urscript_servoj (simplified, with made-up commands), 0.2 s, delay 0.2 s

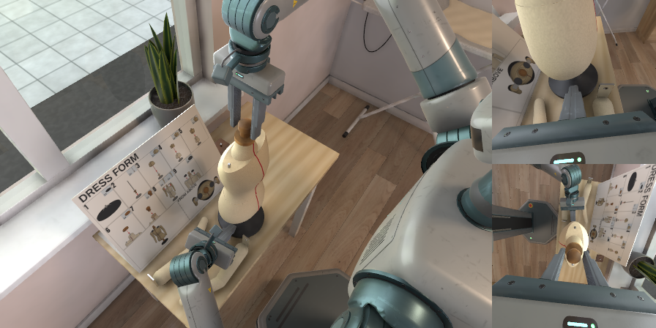R joints 125 17 -95 106 -57 86 -3, 471 3 432, 0 0 -100, 100 -2 0, 45. L joints 6 24 -18 121 -116 82 -44, 458 67 29, 13 -75 -65, -99 -17 0, 0. Torso joints 685. Base. Camera 194 383 948, 34 -48 -81, -79 -62 4
right: servoj([2.1733, 0.2935, -1.6644, 1.8422, -0.9957, 1.5083, -0.0529])
right: rq_move(165)
left: servoj([0.1090, 0.4141, -0.3056, 2.1146, -2.0257, 1.4292, -0.7669])
left: rq_move(255)
set_torso([0.685])
set_base([0.000, 0.000, 0.0000])

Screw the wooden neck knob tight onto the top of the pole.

right: servoj([2.1293, 0.2954, -1.6090, 1.8393, -1.0251, 1.5543, -0.3566])
left: servoj([0.1095, 0.4111, -0.3144, 2.1053, -2.0408, 1.4328, -0.7659])
set_torso([0.684])
set_base([0.000, 0.000, -0.0001])
